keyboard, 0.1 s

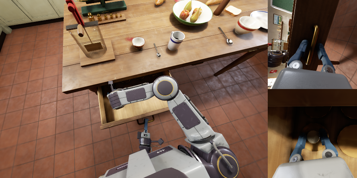R -152 591 204, -35 76 54, 84 0 55, 35. L 74 581 11, 12 18 98, 5 98 -19, 24. Base. Camera 624, 0 93 36, 100 0 0

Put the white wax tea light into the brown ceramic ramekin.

R> z10
